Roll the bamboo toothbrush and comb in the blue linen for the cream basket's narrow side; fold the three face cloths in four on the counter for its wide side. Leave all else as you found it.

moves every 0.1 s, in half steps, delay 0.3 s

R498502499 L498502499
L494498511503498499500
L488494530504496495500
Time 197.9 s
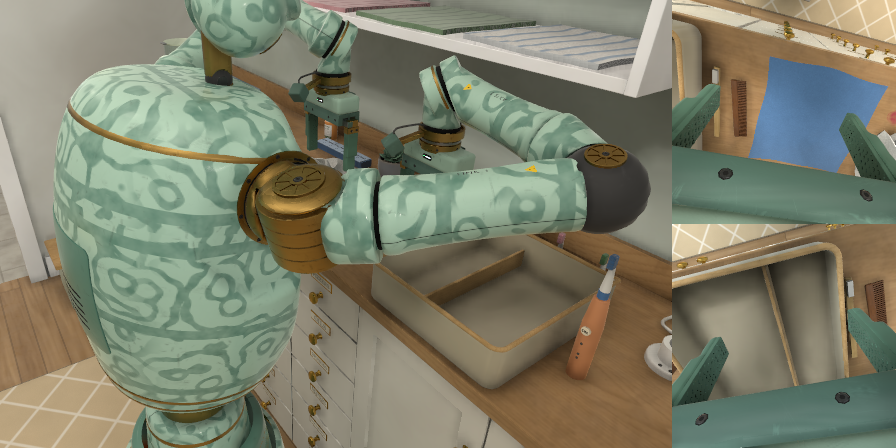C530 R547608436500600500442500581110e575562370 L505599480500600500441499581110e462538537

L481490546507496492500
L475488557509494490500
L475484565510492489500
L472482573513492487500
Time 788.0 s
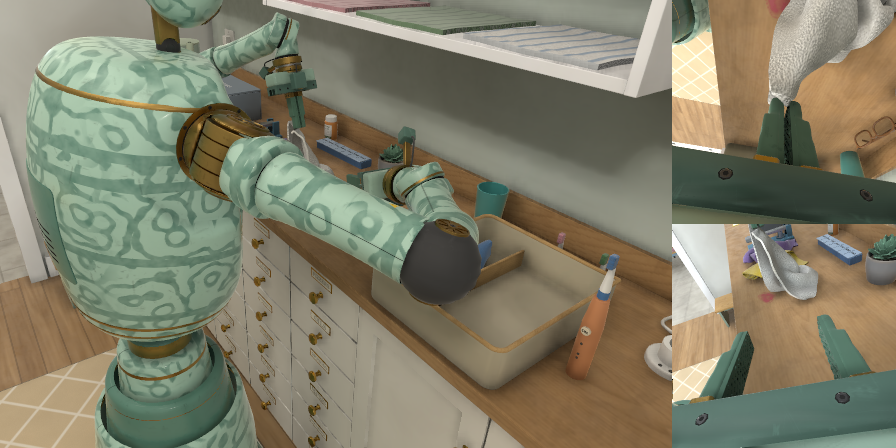C530 R523612486462531587592500540059e535584368 L486604549522592468581500558003e414587589

L509430467479500487500
L512432468479500487500
L515440473483502488500
L516448476487502489500
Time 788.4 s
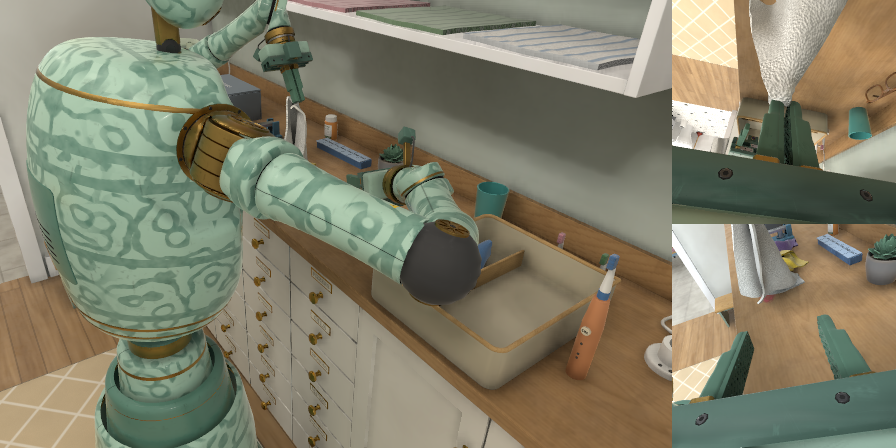C530 R523612486462531587592500540059e536584368 L487587542532583454581501558003e415584589

L517452474488500492500
L517456474488500492500
L516462476490500493500
L516466476492500493500
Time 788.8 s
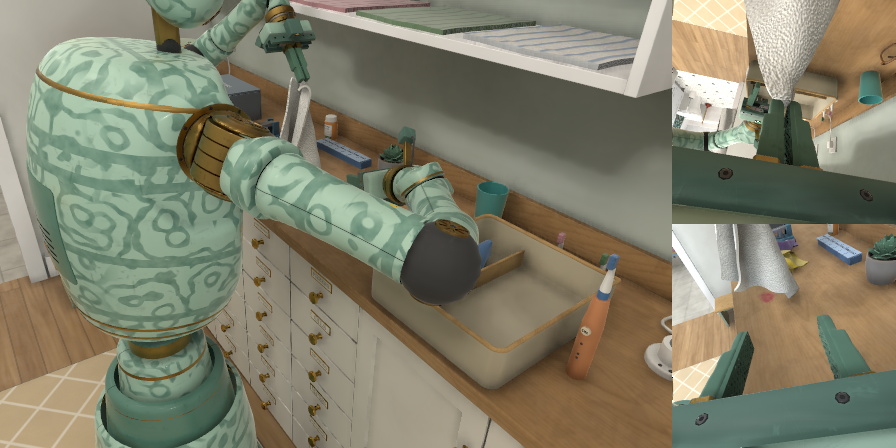C530 R523612487462531587592500540059e536584368 L491574536538575445582501558003e419581588

L516468476491500495500
L513472479491500495500
L506484487
hold
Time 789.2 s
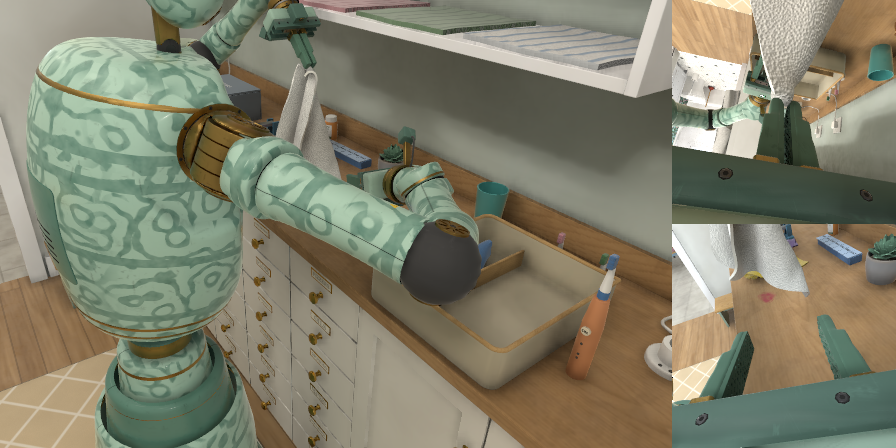C530 R523612486462531587592500540059e536584368 L495566531541569441582501557003e425579587

hold
hold
hold
hold
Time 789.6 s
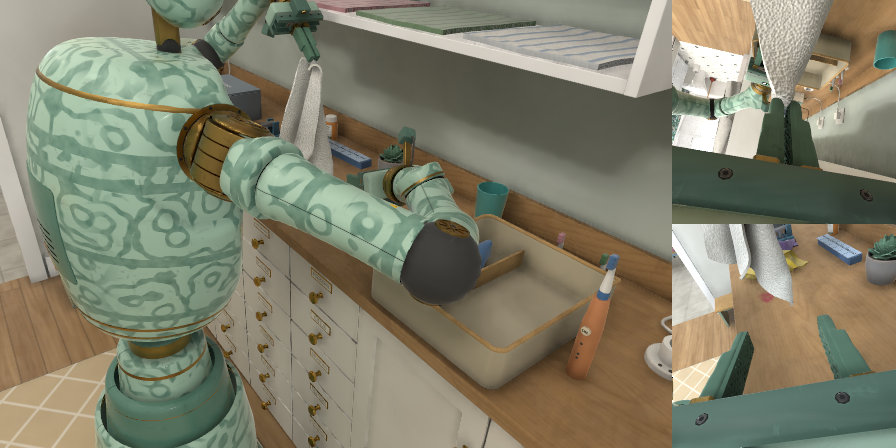C530 R523612486462531587592500540059e536584368 L496564529542567439582501558003e426578587

hold
hold
hold
hold
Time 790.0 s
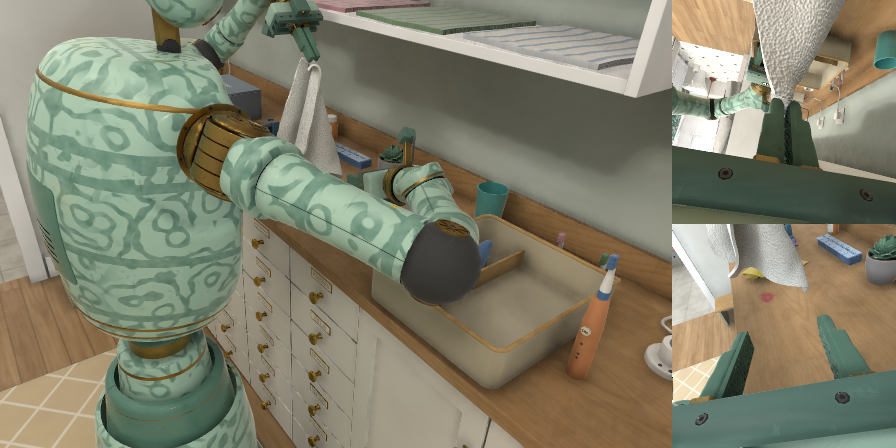C530 R523612486462531587592500540059e536584368 L496564529542567439582501558003e426578587

hold
hold
hold
hold
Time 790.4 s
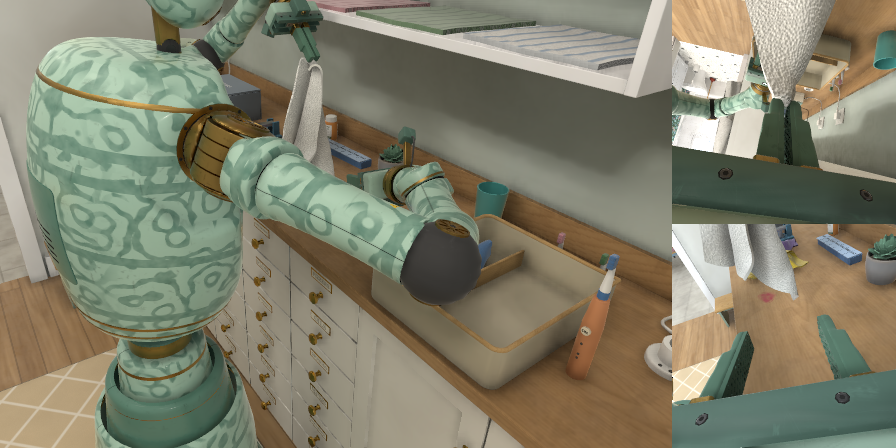C530 R523612486462531587592500540059e536584368 L496564529542567439582501558003e426578587

hold
hold
hold
hold
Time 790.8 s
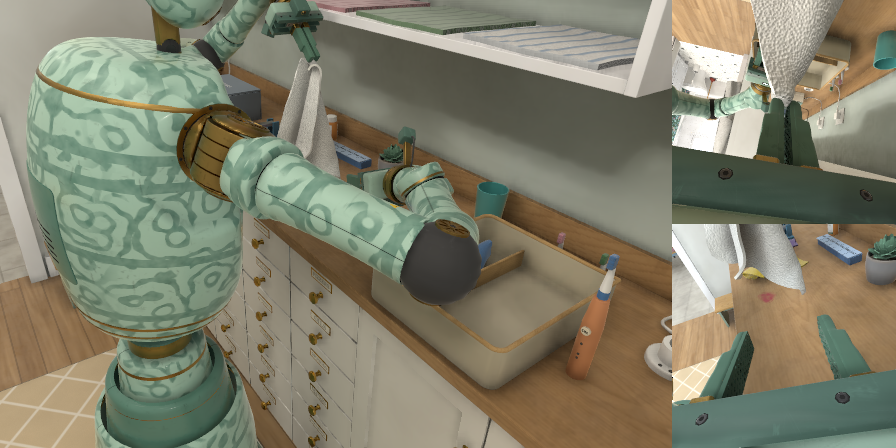C530 R523612486462531587592500540059e536584368 L496564529542567439582501558003e426578587

hold
hold
hold
hold
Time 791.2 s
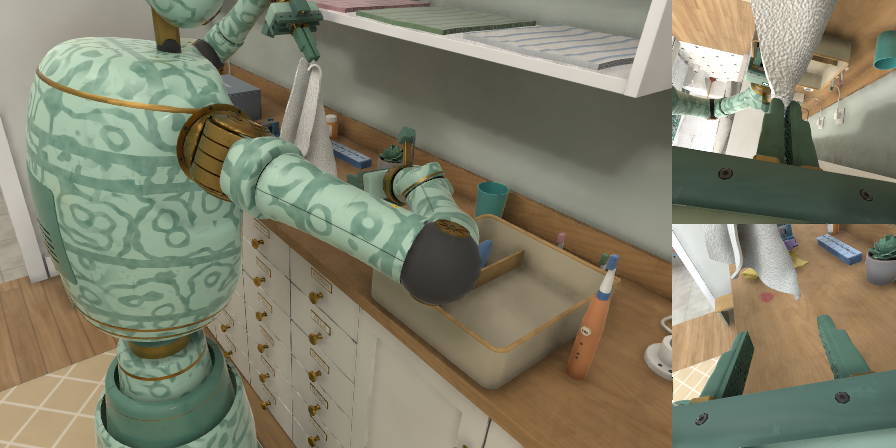C530 R523612486462531587592500540059e536584368 L496564529542567439582501558003e426578587

hold
hold
hold
hold
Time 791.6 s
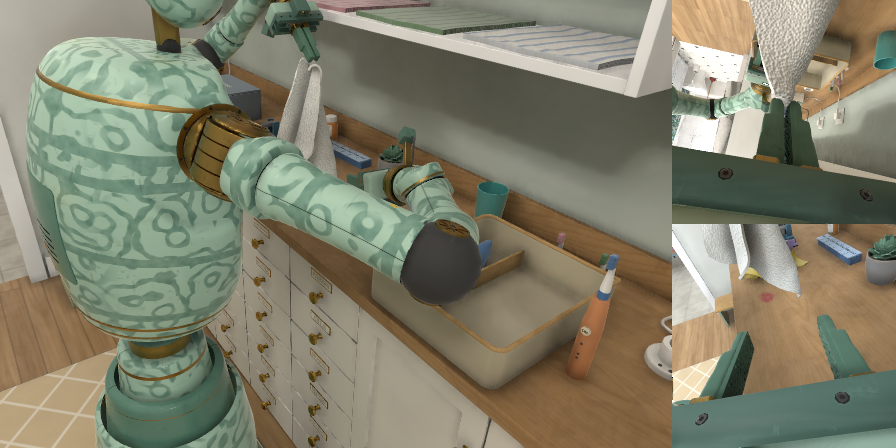C530 R523612486462531587592500540059e536584368 L496564529542567439582501558003e426578587

hold
hold
hold
hold
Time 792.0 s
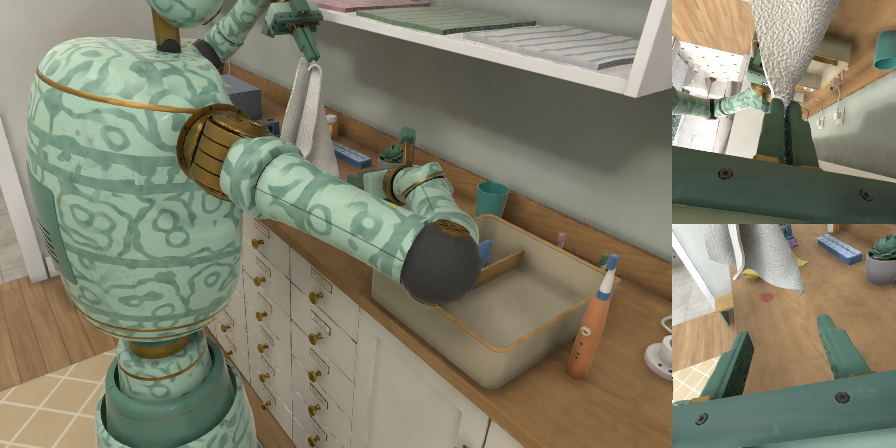C530 R523612486462531587592500540059e536584368 L496564529542567439582501558003e426578587

hold
hold
hold
hold
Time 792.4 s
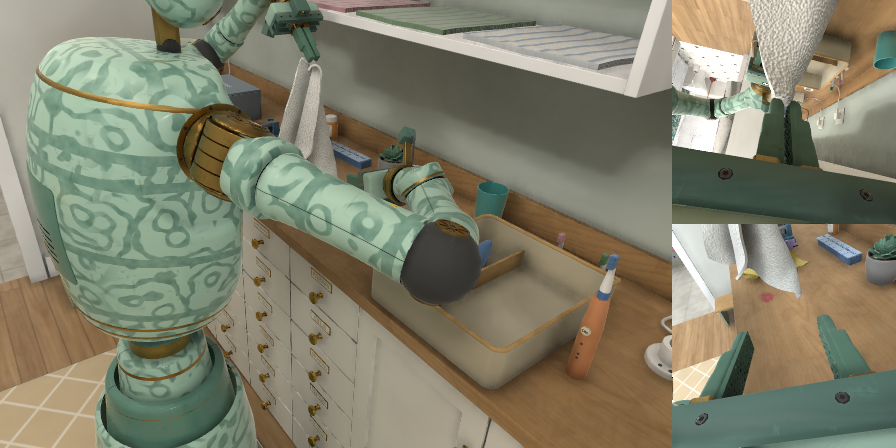C530 R523612486462531587592500540059e536584368 L496564529542567439582501558003e426578587

hold
hold
hold
hold
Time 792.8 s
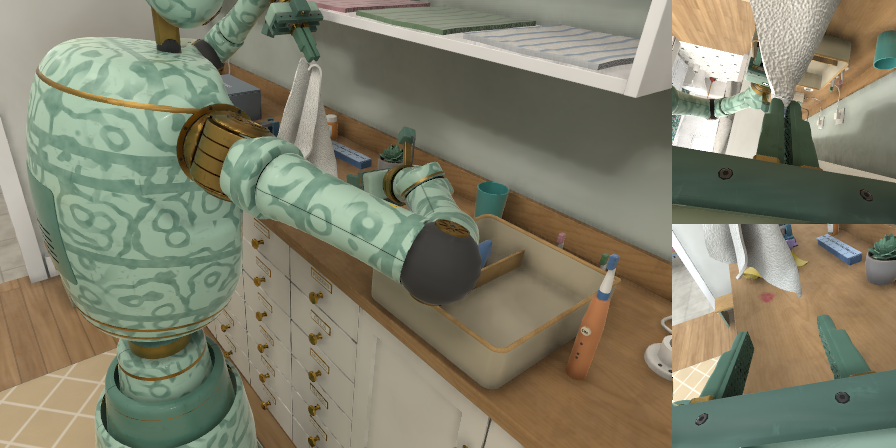C530 R523612486462531587592500540059e536584368 L496564529542567439582501558003e426578587

hold
hold
hold
hold
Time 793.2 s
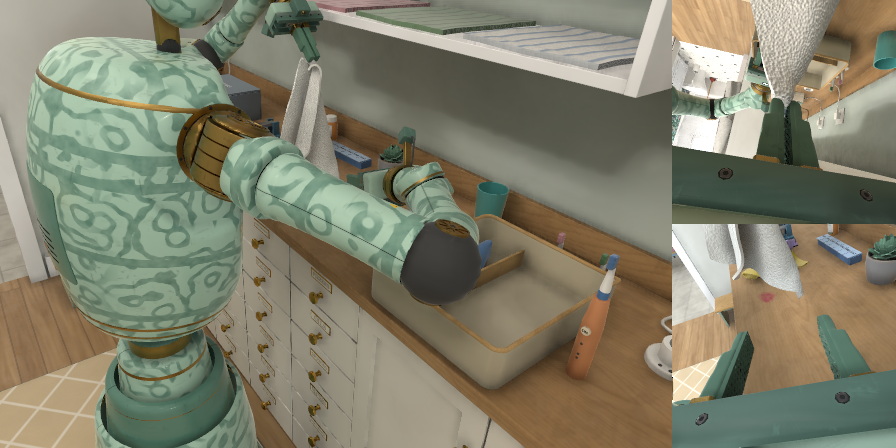C530 R523612486462531587592500540059e536584368 L496564529542567439582501558003e426578587

hold
hold
hold
hold
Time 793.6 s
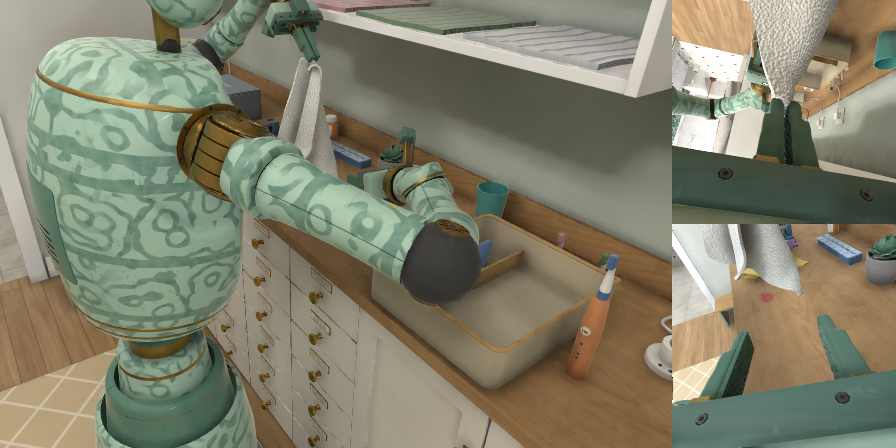C530 R523612486462531587592500540059e536584368 L496564529542567439582501558003e426578587

hold
hold
hold
hold
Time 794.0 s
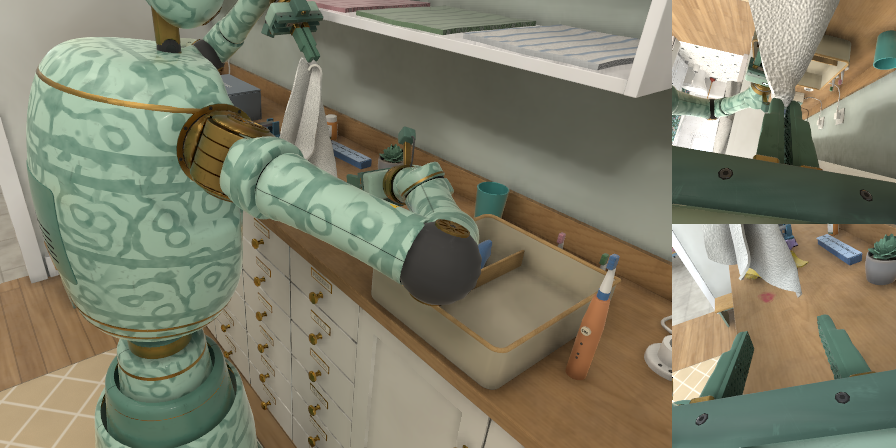C530 R523612486462531587592500540059e536584368 L496564529542567439582501558003e426578587

hold
hold
hold
hold
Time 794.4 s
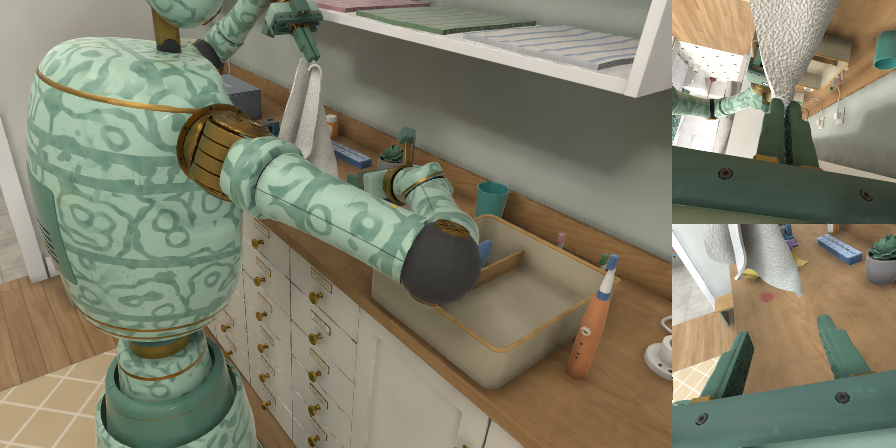C530 R523612486462531587592500540059e536584368 L496564529542567439582501558003e426578587

hold
hold
hold
R487504508504496501500
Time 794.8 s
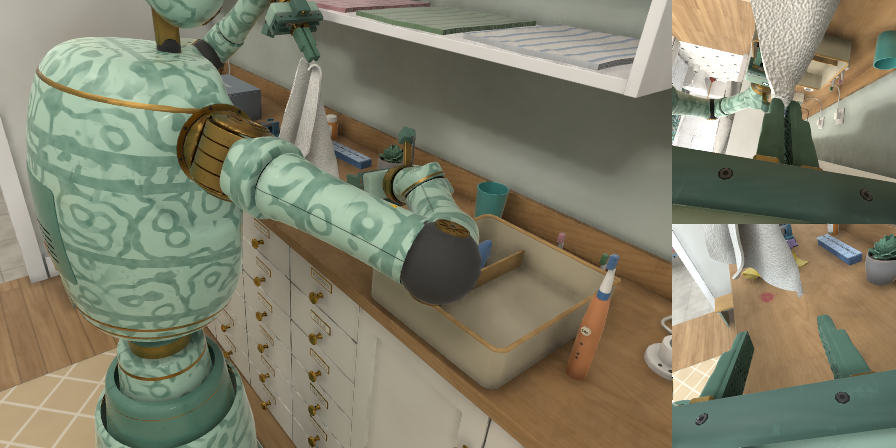C530 R523612486462531587592500540059e536584368 L496564529542567439582501558003e426578587

R475504517507494504500
R467506525509492505500 L500502500
R459508531513488506500
R453508535514486509500
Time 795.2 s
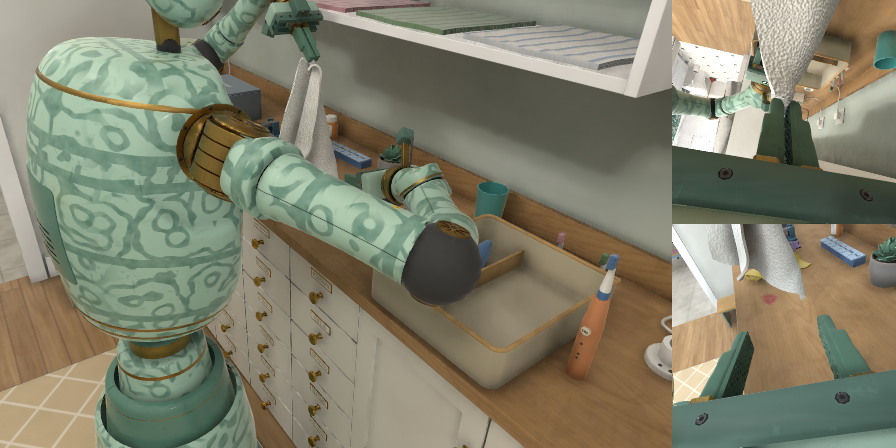C530 R520612488459528587591500542059e537586370 L496564529542567439582501558003e426578587

R450508538514486509500
R452508537515486507500
R456506532513488506500
R462506526510490507500
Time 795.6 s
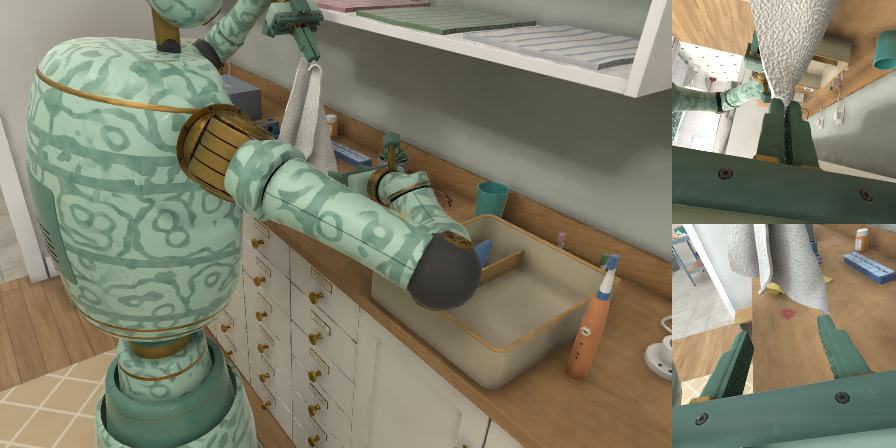C530 R510613496450517585586500551059e539595378 L496564529542567439582501558003e426578587

R470506520509492505500
R484504510
hold
hold
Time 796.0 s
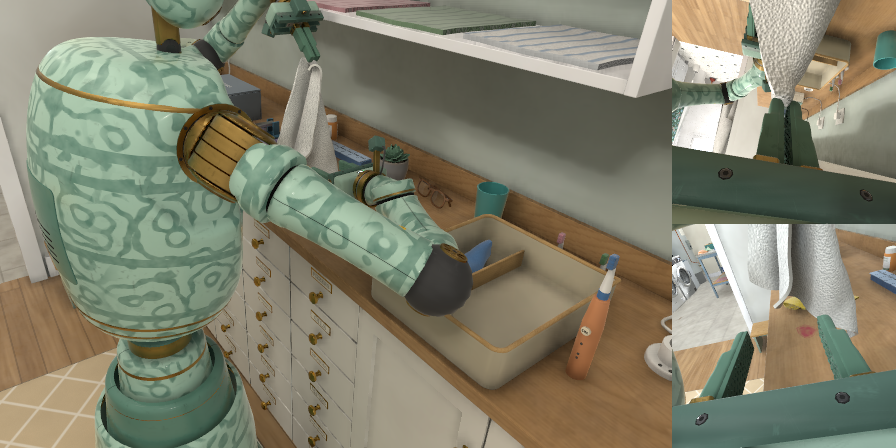C530 R503614502443509582582500557059e540602384 L496564529542567439582501558003e426578587

hold
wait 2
R496502505496500507500
R495504509492500512497
R492504512489500513500
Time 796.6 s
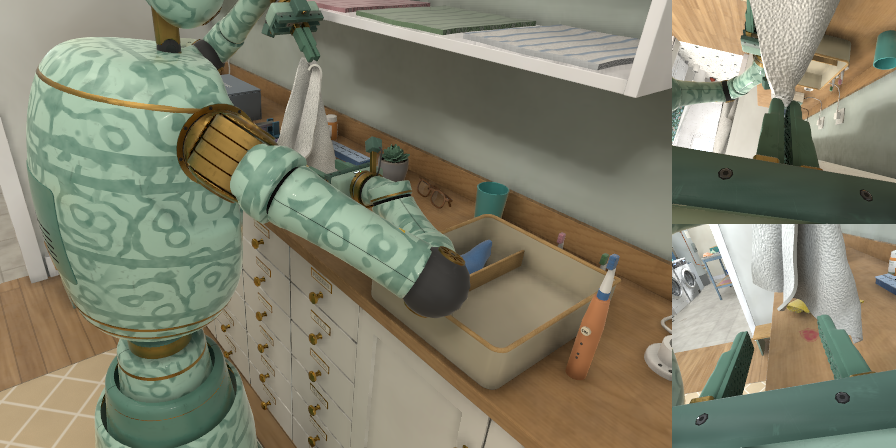C530 R502614503442508581581499558059e540604386 L496564529542567439582501558003e426578587

R489504515489502515500
R488504519488502519500
R487504521484502522494
R483504526481502525500
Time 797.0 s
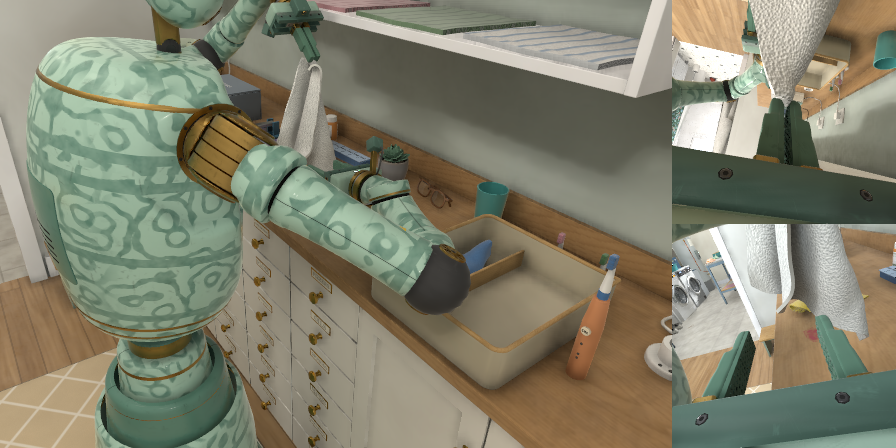C530 R500614505442508581581510558056e541604390 L496564529542567439582501558003e426578587

R480506529481502525497
R478506531482502524500
R478506531484502522500
R478506531489502513500
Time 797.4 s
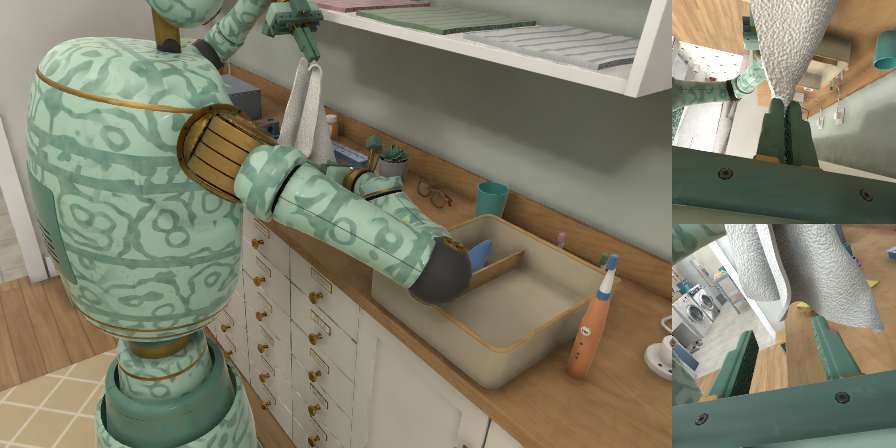C530 R497615510441507581578532554047e543604396 L496564529542567439582501558003e426578587

R478504531
R478504529
R481504525500502500497
R482504522
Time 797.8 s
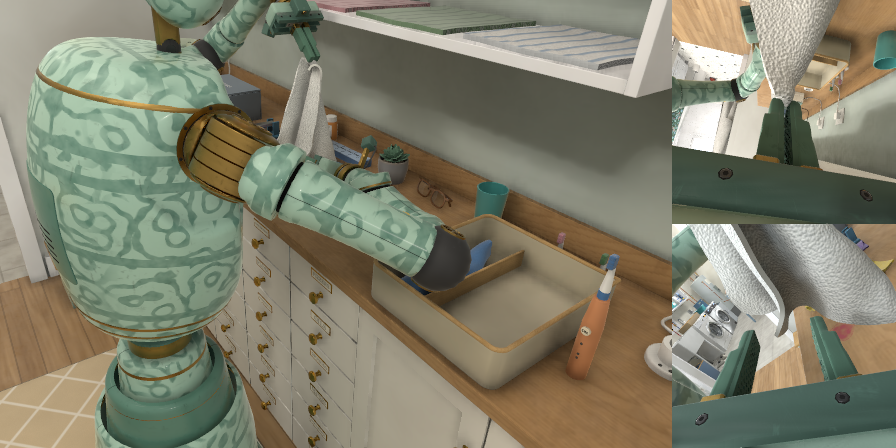C530 R492616517442507581574547549047e545604405 L496564529542567439582501558003e426578587

R484504518
R492504512
hold
hold
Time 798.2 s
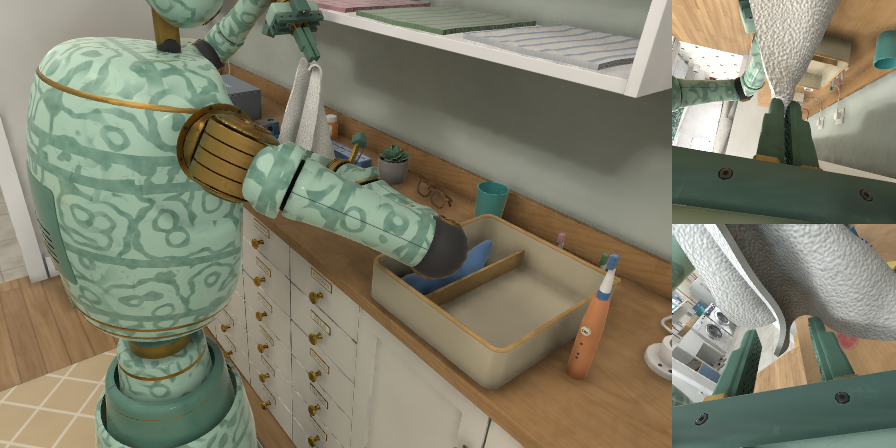C530 R488616523442507581574547548044e545605411 L496564529542567439582501558003e426578587

hold
R498502499501500498488
hold
hold
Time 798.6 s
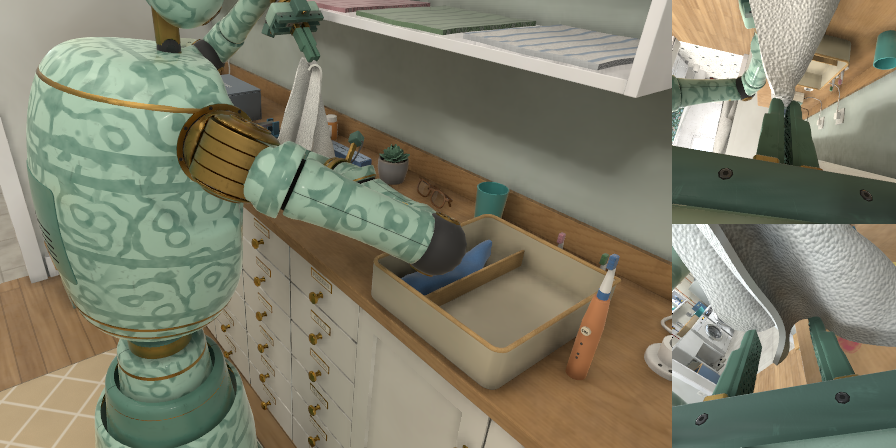C530 R488616524442507581574547548044e545605412 L496564529542567439582501558003e426578587

R501502498
R501502498500500500488
hold
hold
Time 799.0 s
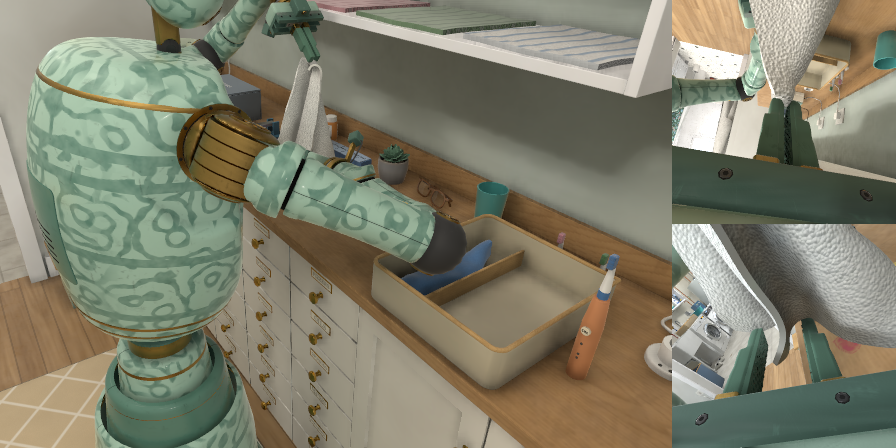C530 R487616524442508581574546548032e545605412 L496564529542567439582501558003e426578587

hold
R500502500500500500490
hold
hold
hold
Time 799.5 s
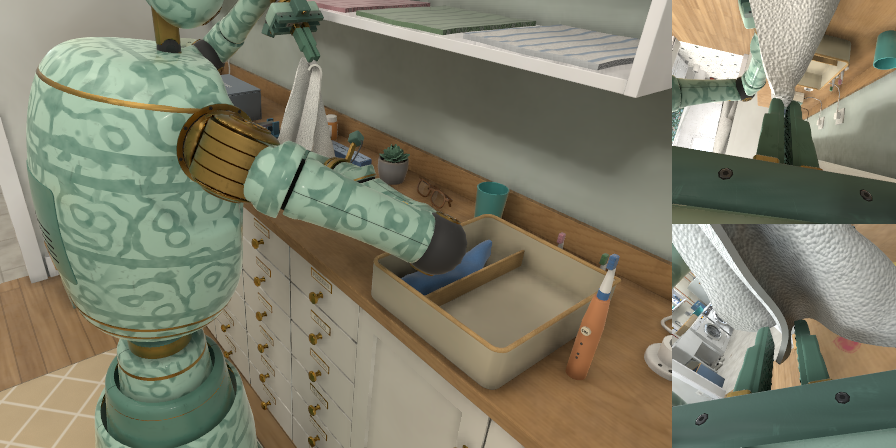C530 R487616524442508581574546548011e545605412 L496564529542567439582501558003e426578587

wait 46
R498502499500500500495
R498502499500500500495
hold
hold
hold
hold
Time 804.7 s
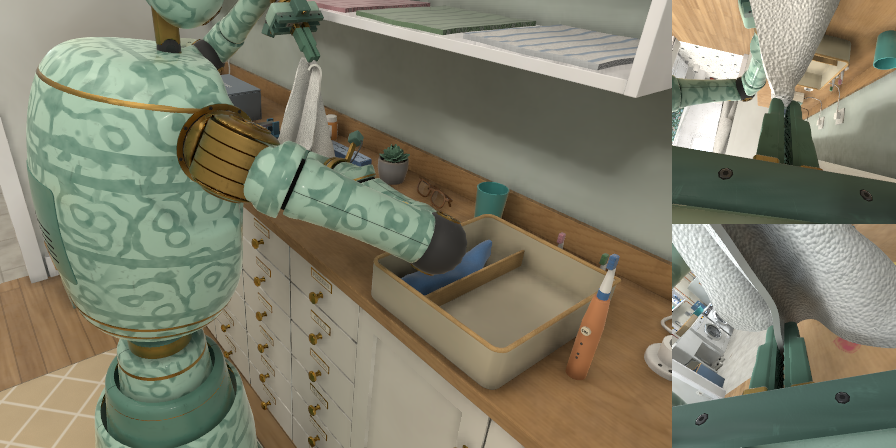C530 R487616524442508581574546548004e545605412 L496564529542567439582501558003e426578587

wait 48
R506504489497498497500 L499506497
R511506480494496492500 L497508497
R514506477493496489500 L494510498
R512506475491496489500 L494510498502500501500e503502499
R515504473491496489500 L494510498
R517504472490496486500e515432486 L495512496501500503500
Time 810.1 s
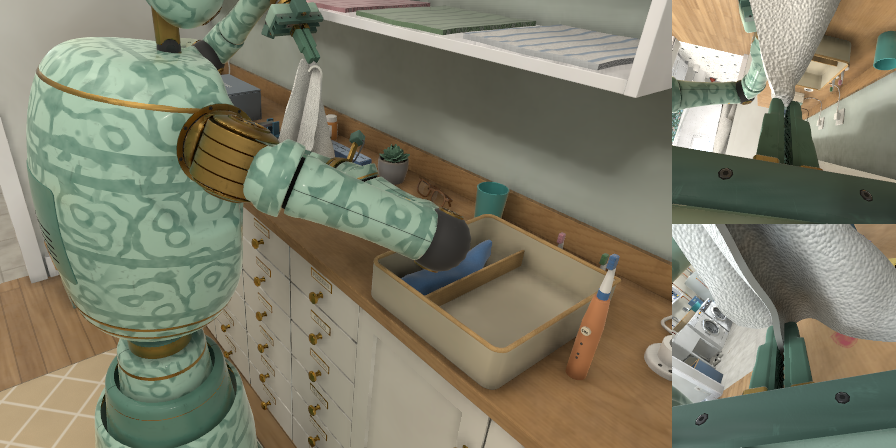C530 R489617522441511580575545548004e546602411 L496564529542567439582501558003e426579587

R516504471490496484500e514426488 L495512496501500503500
R518502470488494484500 L494512498
R519500466487494483500 L494514498501500503500
R522498465487494481500 L492514498
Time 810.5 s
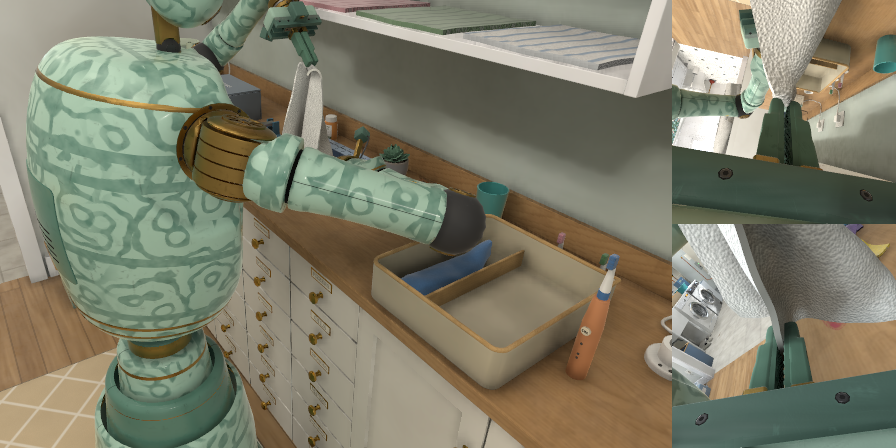C530 R493617515441523577578541547004e550587406 L495567529542568440582501558003e425580587

R520496464485492481500 L491516495504500501500
R522494463484492478500 L491516495
R523492461484494478500 L492516498501500503500
R523490461482492477500 L492518498501500503500
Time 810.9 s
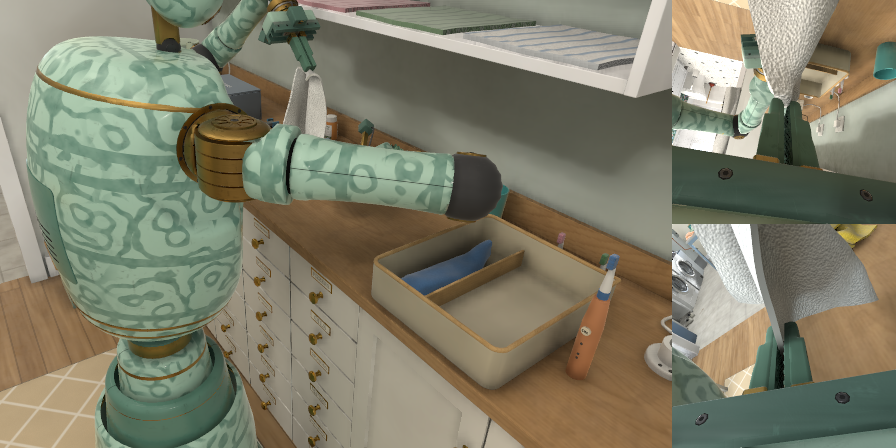C530 R497617509441536573581536547004e550576404 L494569528541569441582501558003e425581587

R524486464483492475500 L491520495503500503500
R524482466483492475500 L490518497
R522480465481492475500 L490518497502502501500
R521478467481492475500 L491518495504502501500
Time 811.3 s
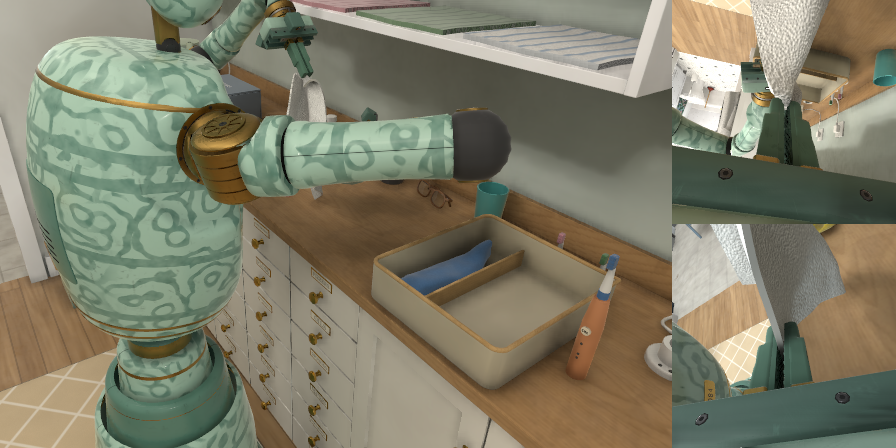C530 R503614500446555563583527548003e548556399 L492573528540571442581501558003e423583587

R520478471482492477500 L491518495503500503500
R519476473482492477500e477452495 L492518498
R516474476482492477500e480462496 L492516498501500503500
R515474480484494478500e482468496 L492516498504500501500
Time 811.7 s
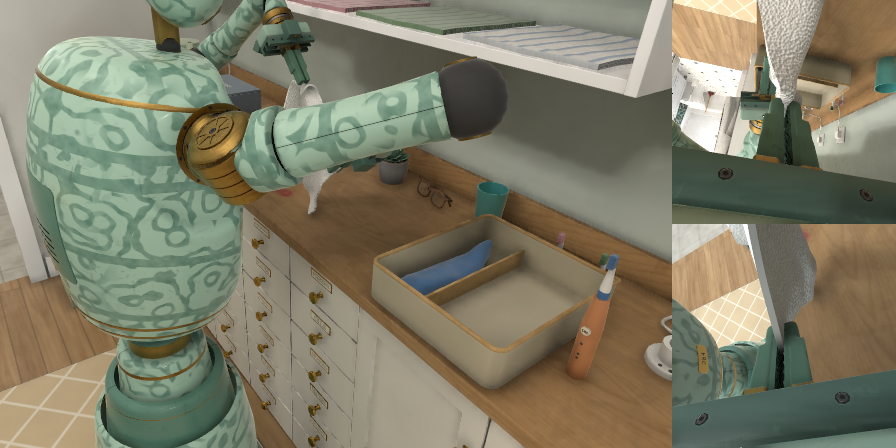C530 R507610493453570554585519549003e544545397 L490576527539572443582500558003e422584588

R512476483486494479500e485474499 L492516498504500501500
R511476485485494481500e489478503 L492514498
R511476487485494482500e492482506 L492514498501500503500
R507476490487494483500e492482506 L492514498
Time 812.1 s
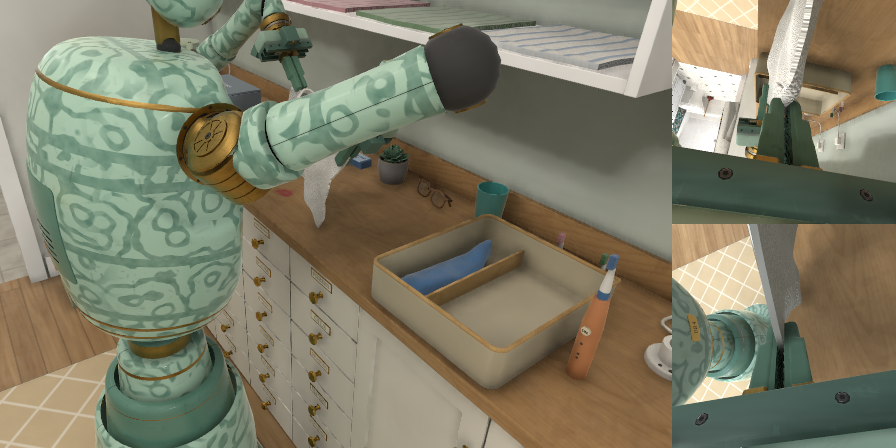C530 R512603487464584541585511552003e539536396 L489580526539574445582500558003e420585588

R507480492490494484500e489480509 L494512498502500501500
R507480492490496486500e485474508 L494510498504500501500
R504482493489496488500e486474512 L494510498
R504482495491496489500e491482510 L494510498
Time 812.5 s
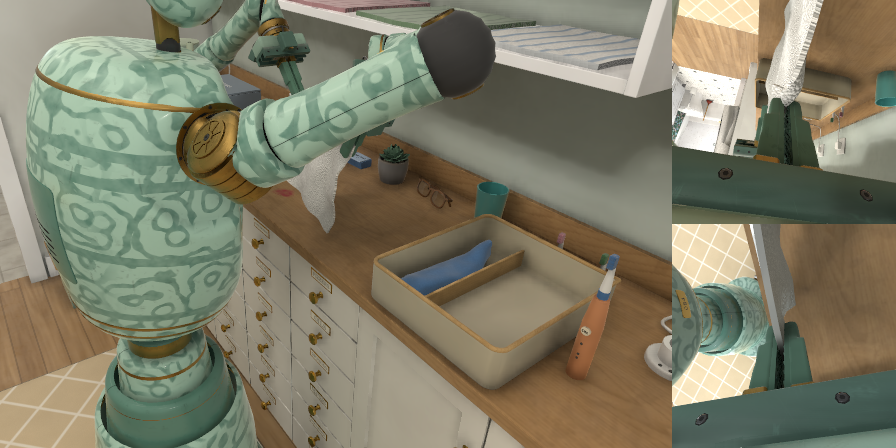C530 R514598485474592531583505555003e538533398 L487582526538575446582501558003e419586588

R503484497492496487500e493486510 L496510501501500503500
R503486497493498489500e491486508 L496510501
R501492498496498494500e494490504
L498502499
